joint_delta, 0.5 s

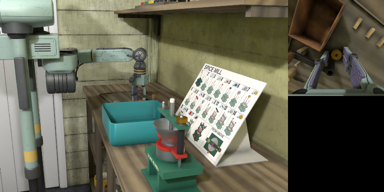R joints -88 96 85 109 -97 -93 -62, 621 255 28, 0 0 -100, -65 76 0, 42. Torso joints 596. Base. Camera 218 -1175 448, 28 93 -25, 96 -28 1

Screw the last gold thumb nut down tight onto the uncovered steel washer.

R500499501500501501500476 B500500500
